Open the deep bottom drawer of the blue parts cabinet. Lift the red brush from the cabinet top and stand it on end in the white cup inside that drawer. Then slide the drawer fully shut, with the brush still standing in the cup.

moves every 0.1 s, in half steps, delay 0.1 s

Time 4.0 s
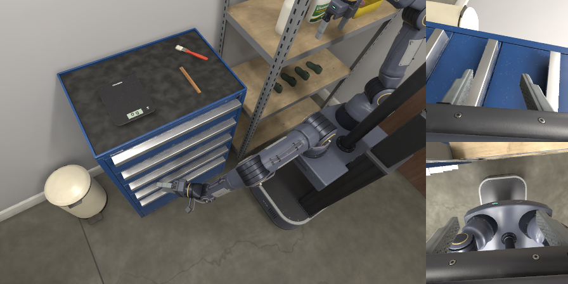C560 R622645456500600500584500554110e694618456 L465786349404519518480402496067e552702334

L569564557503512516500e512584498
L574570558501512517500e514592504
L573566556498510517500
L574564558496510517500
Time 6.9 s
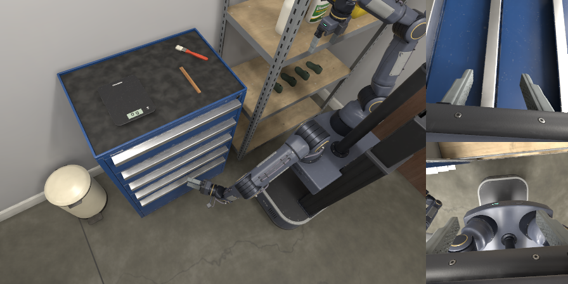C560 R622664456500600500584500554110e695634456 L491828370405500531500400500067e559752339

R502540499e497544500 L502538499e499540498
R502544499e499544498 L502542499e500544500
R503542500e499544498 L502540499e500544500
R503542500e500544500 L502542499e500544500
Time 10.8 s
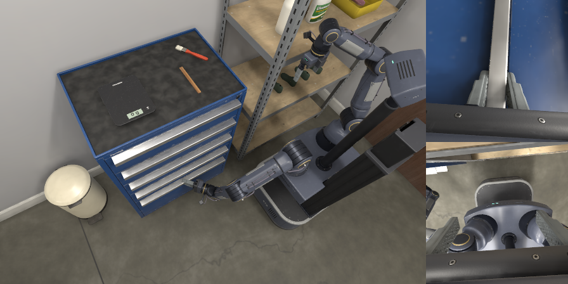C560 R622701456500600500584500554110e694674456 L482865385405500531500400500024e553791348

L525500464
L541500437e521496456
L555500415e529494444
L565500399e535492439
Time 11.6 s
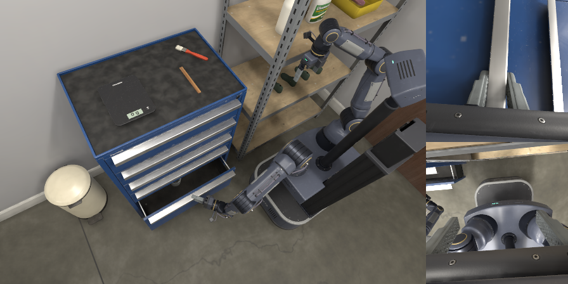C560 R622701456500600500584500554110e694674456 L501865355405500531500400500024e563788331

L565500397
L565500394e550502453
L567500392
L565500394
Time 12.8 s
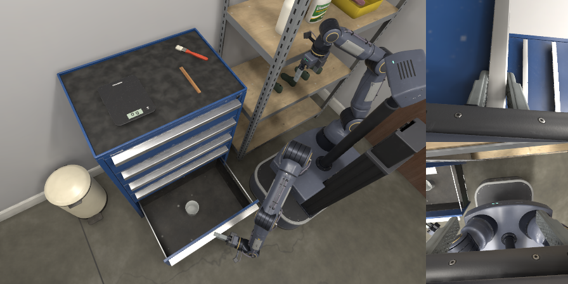C560 R623701456500600500584500554110e694674456 L531865307405500532500400500024e587792315

hold
L499502498500496500528
hold
hold
hold
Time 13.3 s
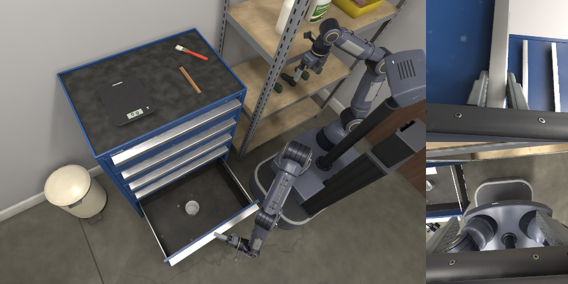C560 R623701456500600500584500554110e694674456 L531865307405500531500400500025e587792315

L499500498
hold
hold
hold
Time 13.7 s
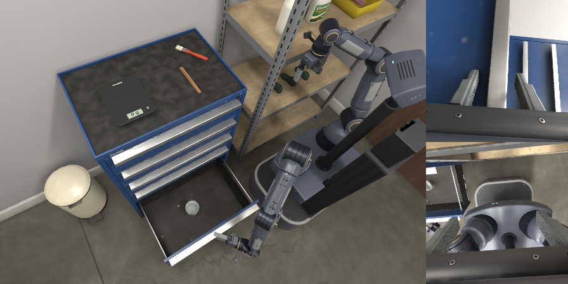C560 R622701456500600500584500554110e694674456 L531866307405500530500400500052e587792315

L512498483
L530498449
L525486424499498498500
L492462415496494495500
L454442423498490494500e491448479
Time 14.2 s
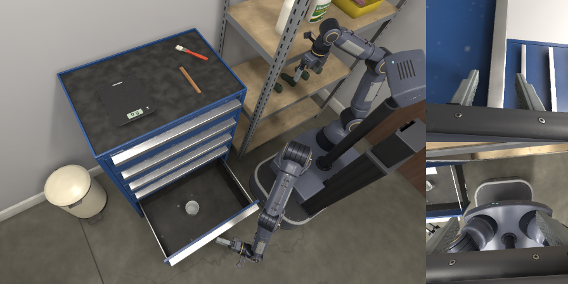C560 R623701456500600500584500554110e694674456 L535864296404501529499400500052e592792313

L432432431501488492500
L421430446504486492500
L414430460506486492500
L414432472508486491500
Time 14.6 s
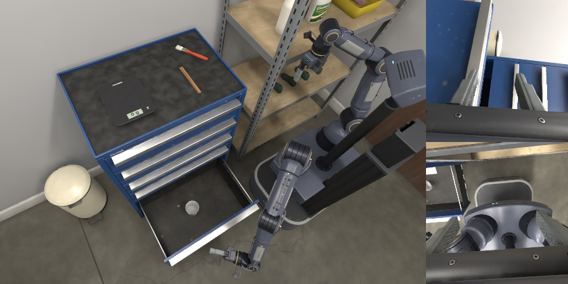C560 R623701456500600500584500554110e694674456 L521851283402506521494400499052e585778310

L409432482511486491500
L406432490514484491500
L408434502514486491500
L406430508514486491500
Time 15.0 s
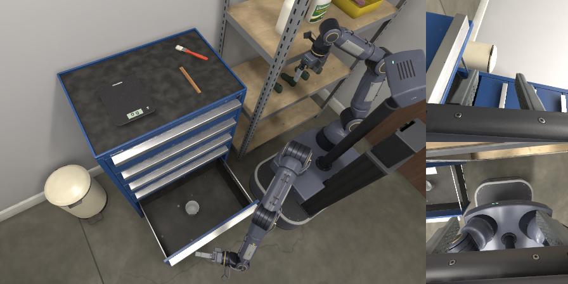C560 R622701456500600500584500554110e694674456 L502837280401511512488401489052e575763313

L406432516514486491500
L411434522515486493500e466434525
L412432526515488493500
L415430529512488493500
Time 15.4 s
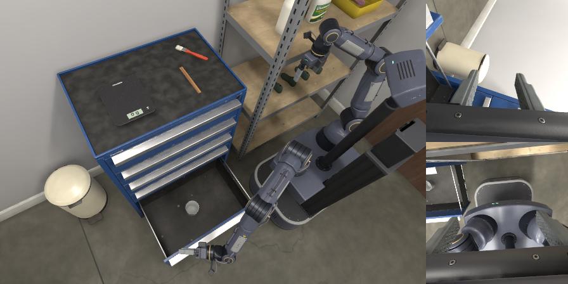C560 R622701456500600500584500554110e695673456 L483823283401515504484404478052e567749318

L418428532512488493500
L423422533512486493500
L426418533510486494500
L432418534508486494500
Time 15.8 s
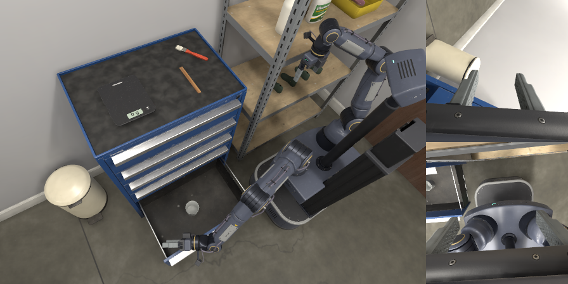C560 R622701456500600500584500554110e695673456 L466809289402521496481407468052e561735327

L434414534508486494500
L440408534508486494500
L444404536509486495500e499444540
L451402535507486496500
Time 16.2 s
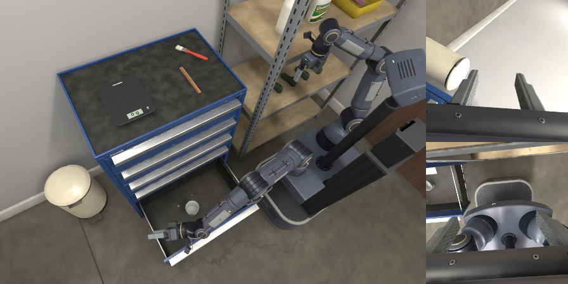C560 R622701456500600500584500554110e695673456 L452791296404526488481410461052e559723335

L456398534506486495500
L463392534506486495500
L469394534506486498500
L475392536506484498500
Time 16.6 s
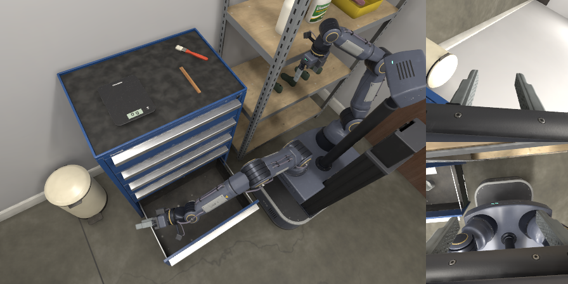C560 R622701456500600500584500554110e694674456 L443771303407530480482413454052e560712343

L481390537507484496500
L488390539509486498500
L495390541509486498500
L502394543509488498500
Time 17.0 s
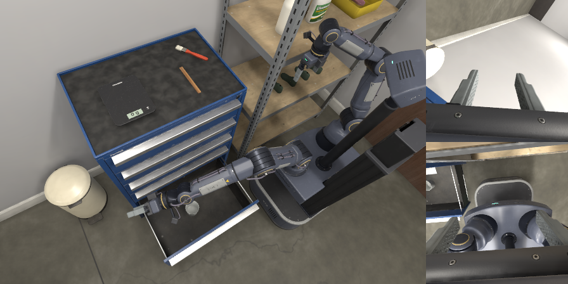C560 R622701456500600500584500554110e694674456 L439749311410532472486416448052e564703351

L506390547510488499500
L511398548512488498500
L516400554512488498500
L522402557513490500500
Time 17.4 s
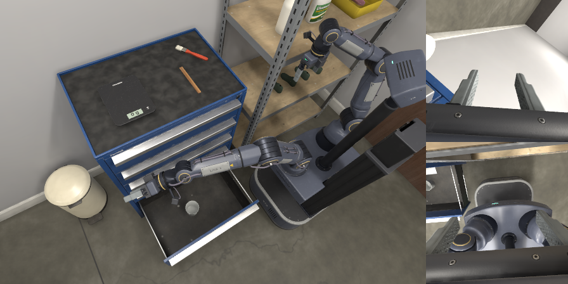C560 R622701456500600500584500554110e694674456 L440727321413536467490420441052e568694357

L528406562514492498500
L534410566516492497500
L537412573519494497500
L540420576519494497500
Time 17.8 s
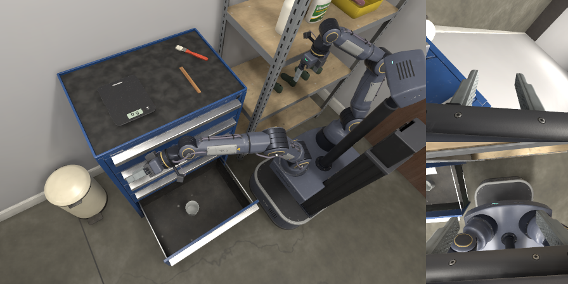C560 R622701456500600500584500554110e694674456 L446709334416541465492427432052e574688363

L544426581519496497500
L546436587519498495500
L548442592519500495500
L549452597520502493500
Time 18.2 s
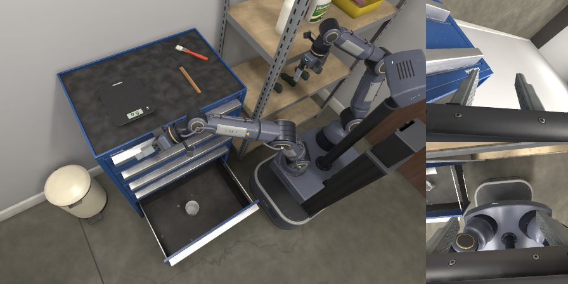C560 R622701456500600500584500554110e694674456 L455695351418548469492437423052e580683367

L551458598522504495500
L550466601520504493500
L550472604520506493500
L550480607518506493500
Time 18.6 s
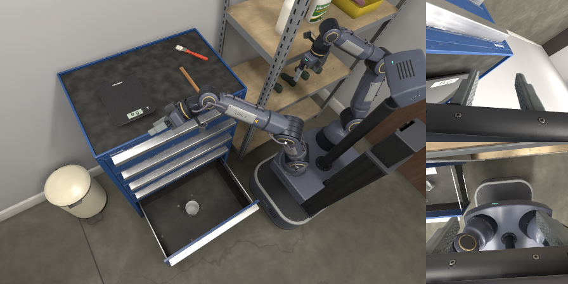C560 R622701456500600500584500554110e694674456 L464687372419555478488449415052e585680369

L553484610518508493500
L550490607516508492500
L548494608516510492500
L550498610515510493500
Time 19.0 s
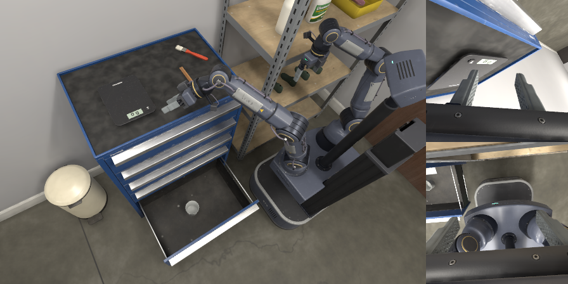C560 R622701456500600500584500554110e694674456 L474684394421561490481461410052e586679371

L551500614515512493500
L551502611513512494500
L551504608513510494500
L553504607512510493500
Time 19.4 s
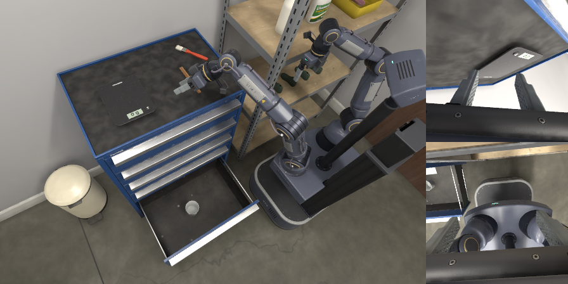C560 R622701456500600500584500554110e694674456 L484685417424565502472471408052e586679374

L555504610512512493500
L554504609512510495500
L556506607512510495500e481508527
L556506607512510493500e477510532
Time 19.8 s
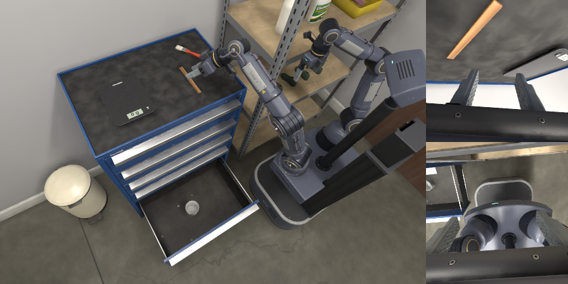C560 R622701456500600500584500554110e694674456 L495686440427567513465480408052e583680379

L555508603512508493500
L557508606514508491500
L558510608515508490500
L552510600515506490500
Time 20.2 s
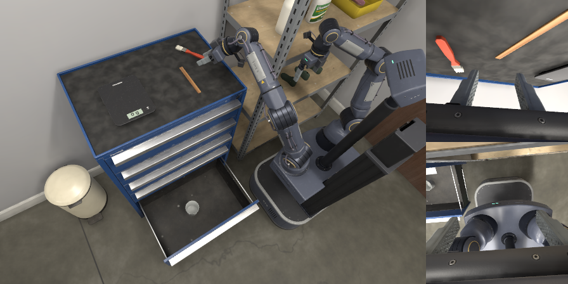C560 R622701456500600500584500554110e694674456 L506688462433570523459490409052e579682388

L542510582514502491500
L528506555508502494500
L513502525
hold
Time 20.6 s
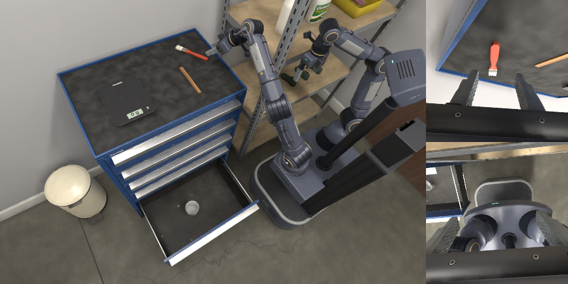C560 R622701456500600500584500554110e694674456 L513690477437572530457499410052e578684396

L503498497
hold
L497510503500500500496
L482530507
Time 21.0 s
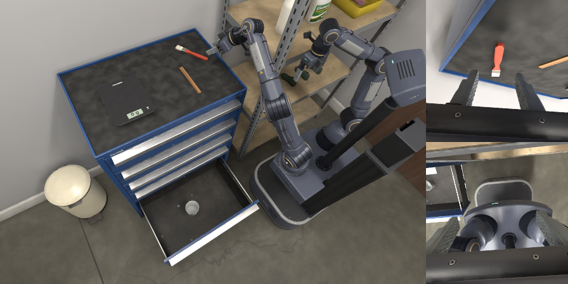C560 R622701456500600500584500554110e694674456 L513691477437572530456499410052e578684396

L472548510500500500490
L468552511
L472548510501500502496
L476542509
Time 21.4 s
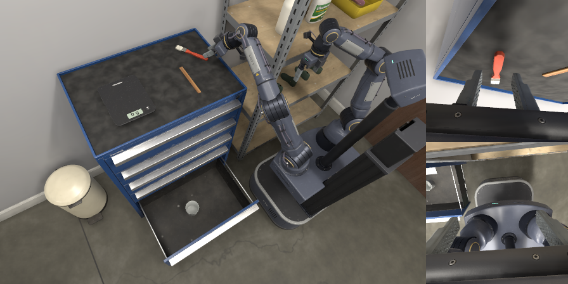C560 R622701456500600500584500554110e694674456 L507700479437572530456499410038e575686395

L484530506
L493512504
hold
hold
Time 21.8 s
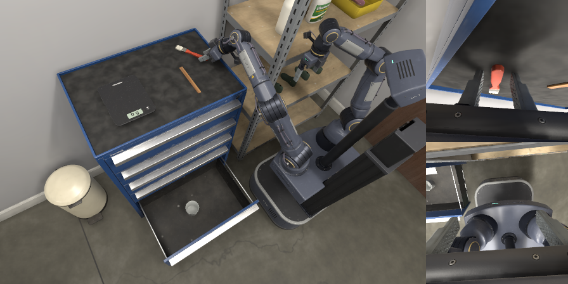C560 R622701456500600500584500554110e694674456 L504706481437571530457500410038e574686396

L504498499500500500462
hold
hold
L502498499
hold
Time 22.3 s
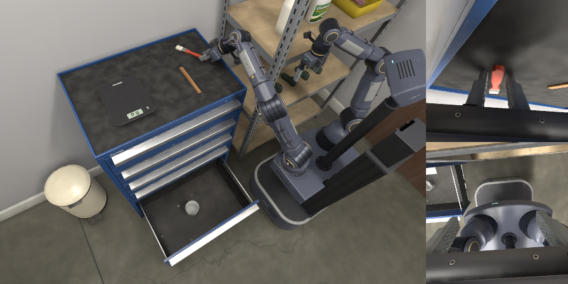C560 R622701456500600500584500554110e694674456 L504706481437572530457500410016e574686396

hold
L509482495
L522456489
L533434486
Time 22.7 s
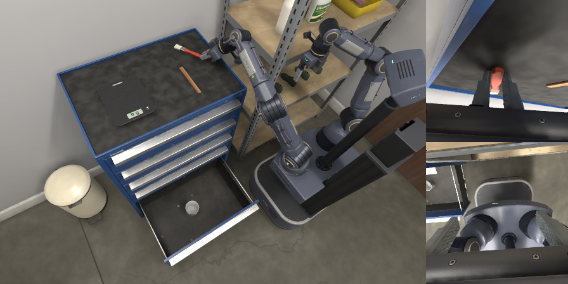C560 R622701456500600500584500554110e694674456 L506702480437572530457500410015e575686395

L534430485e508496506
L524448488500500500500
L512474493
hold
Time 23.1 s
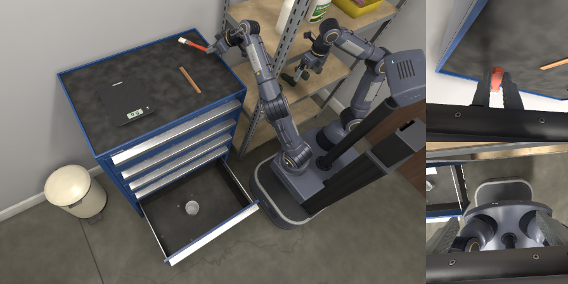C560 R622701456500600500584500554110e694674456 L510692478437572530456500410015e576685396

hold
L482494481507490499500
L464488460514478498500
L458482428517468496500
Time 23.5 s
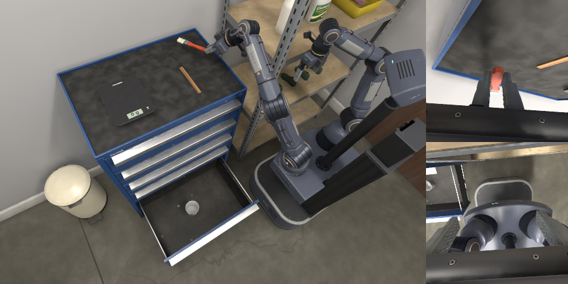C560 R622701456500600500584500554110e694674456 L507691474436571529463504407015e576685395

L466478406516466497500
L479474387512464498500
L491476383509464498500
L499480381506466498500
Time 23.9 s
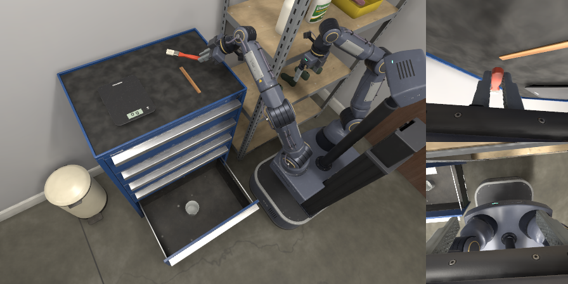C560 R622701456500600500584500554110e694674456 L501687453431570519487514402015e581681384

L508484379505466496500
L515490378505466496500
L521496378505464496500
L527504379502464496500
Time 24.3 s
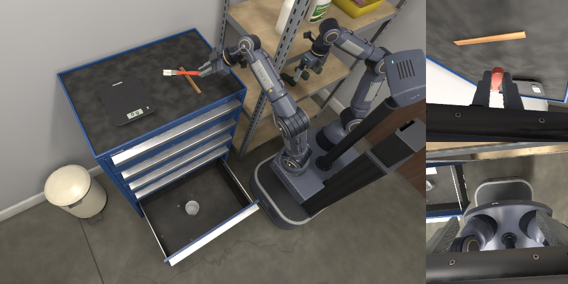C560 R622701456500600500584500554110e694674456 L503685428430571504512518402015e591677372

L530512383502464493500
L533524384504462492500
L536532387505462491500
L535542395505462491500
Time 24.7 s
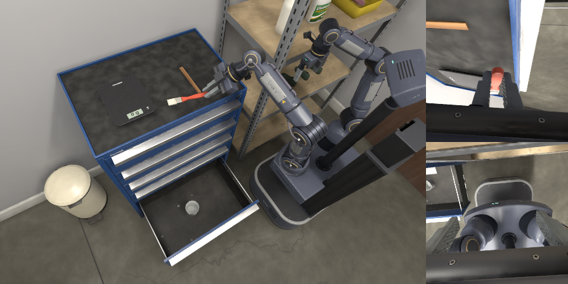C560 R622701456500600500584500554110e694674456 L510690404435575488538519409015e603675363

L536552402507462489500
L531564409508462488500
L525570417511464488500
L518582428514466488500
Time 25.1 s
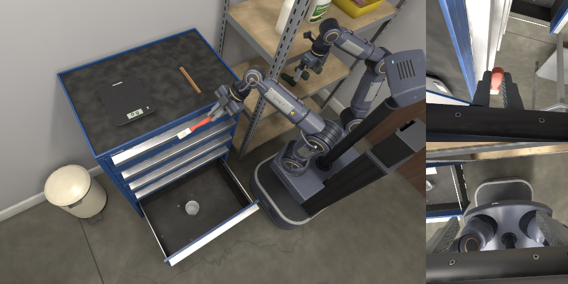C560 R622701456500600500584500554110e694674456 L515703385445581477562520424015e612674359

L512590433517466489500e524496506
L505596441519466489500
L496598449521468491500
L487602456522470492500
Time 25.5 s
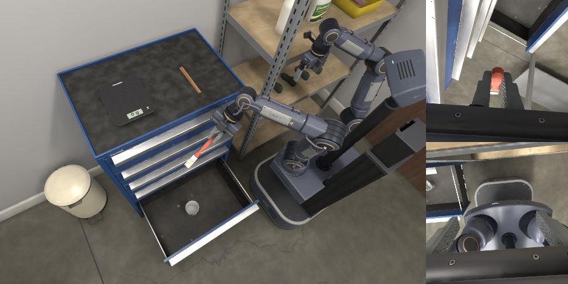C560 R622701456500600500584500554110e694674456 L516723373458587477579524444015e615674361

L482604460522472495500
L479604465520472496500
L477604467522472498500
L474606469522472498500
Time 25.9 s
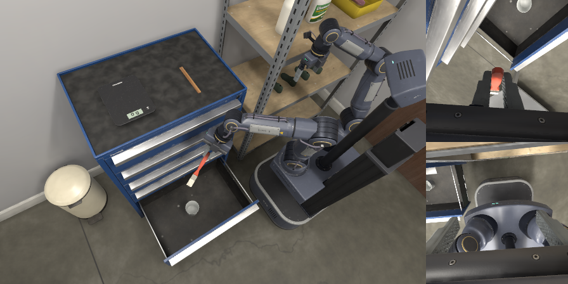C560 R622701456500600500584500554110e694674456 L512745365465592483590527465015e608674364

L474604472520472499500
L472604476520472502500
L473608473520472502500
L474608475518472503500
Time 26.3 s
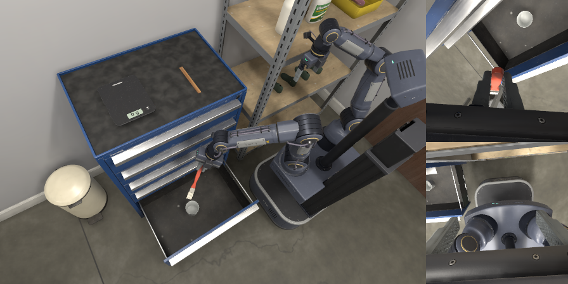C560 R622701456500600500584500554110e694674456 L506767360468594490595531488015e594677367

L476608478518472503500
L479608481518472503500
L480606483518472503500
L483608486519470505500
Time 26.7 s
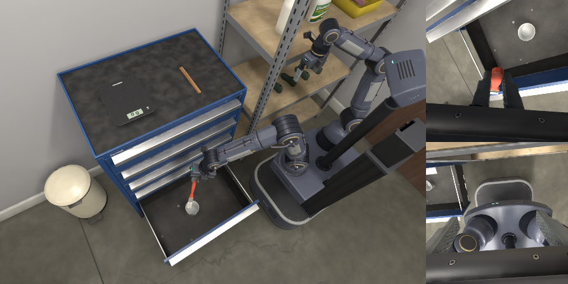C560 R622701456500600500584500554110e694674456 L501790355468595495594532512015e578684369

L485612489519468505500
L489608493519468505500
L492606499519468505500
L494600505521468506500e450562456
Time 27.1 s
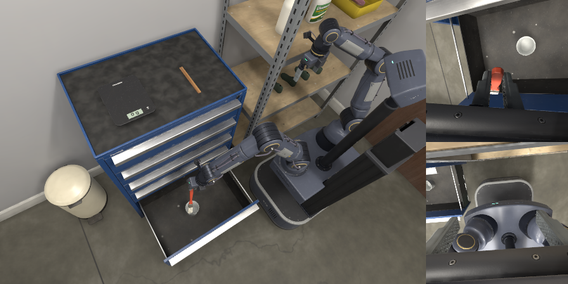C560 R622701456500600500584500554110e694674456 L498813354466594501587531537015e564696365

L495590509522468505500e459562448
L496580514522466505500
L496574517522466505500
L497566521524468506500
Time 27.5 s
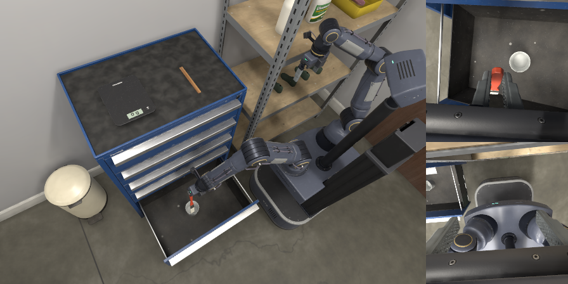C560 R622701456500600500584500554110e694674456 L497831357462592507575526561015e557708355

L495560522524468506500
L495554525524468506500
L493548526524470506500
L493546526524468506500
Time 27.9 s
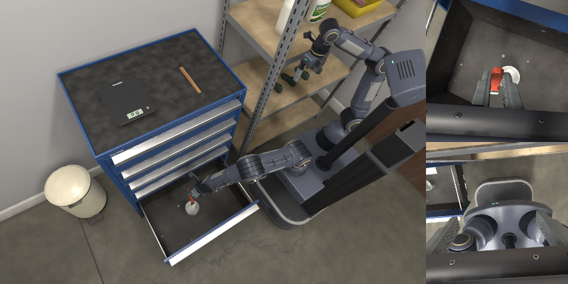C560 R622701456500600500584500554110e694674456 L495843361456589513558517580015e555721343

L493546526522468508500
L496548524520468509500
L499550521519466510500
L504556520519466510500
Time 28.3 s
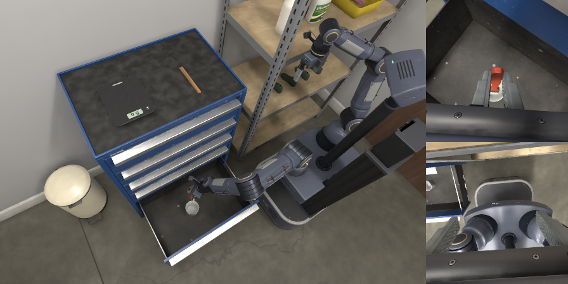C560 R622701456500600500584500554110e694674456 L494854366448584514536507593015e558739329

L508560516516466510500e529618450
L515560511511470509500
L514550507506476508500
L511530504501486504500
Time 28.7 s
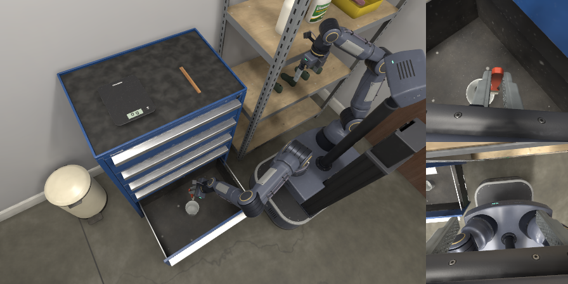C560 R622701456500600500584500554110e694674456 L496866369441580510516500599015e564761321

L506510501500494503500
hold
hold
hold
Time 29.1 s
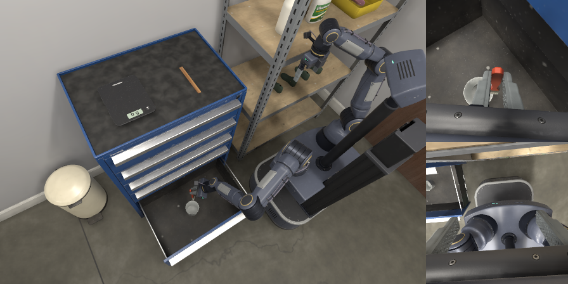C560 R622701456500600500584500554110e694674456 L497867369439579508513500599015e565764321

hold
L490514472
L481532446
L478552440
L478564455
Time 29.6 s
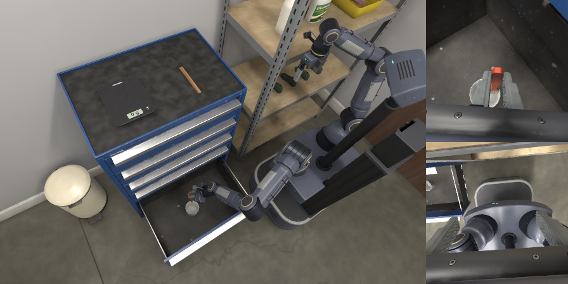C560 R622701456500600500584500554110e694674456 L494873361439579508513500599015e566768320

L484574477
L488578492
L491576502500500500500
L491570502
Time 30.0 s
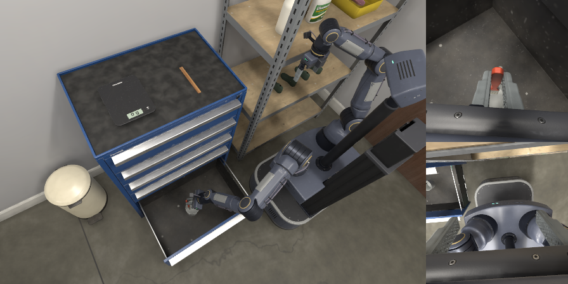C560 R622701456500600500584500554110e694674456 L491889358440579508513500599015e567782324

L493552501
L494538502
L496528501
L496522501
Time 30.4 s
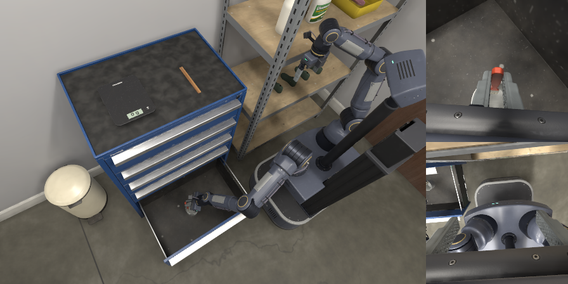C560 R622701456500600500584500554110e694674456 L489899358440579508513500599015e567791329

L496512501
hold
L502498499
hold
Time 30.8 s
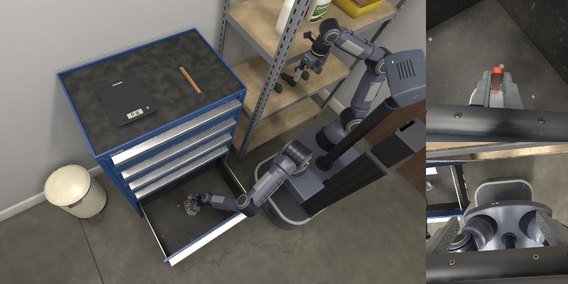C560 R622701456500600500584500554110e694674456 L489901358440579508513500599015e567793330

L502498499500500500525
hold
hold
hold
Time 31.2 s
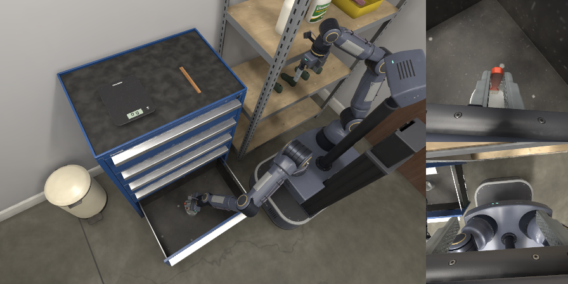C560 R622701456500600500584500554110e694674456 L489901358440579508513500599032e567793330

hold
hold
L503492500
L510464499
L516436492
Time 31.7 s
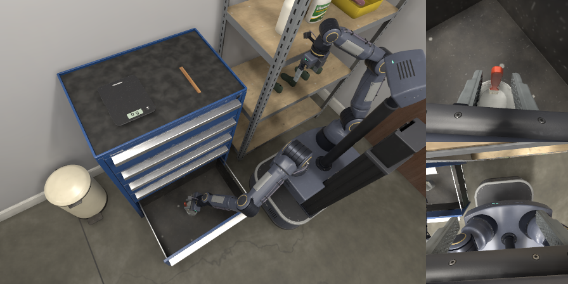C560 R622701456500600500584500554110e694674456 L489900358440579508513500599040e567791328

L506424469507494499500
L489428444514488498504
L474432425522484498500
L469434419526486497506
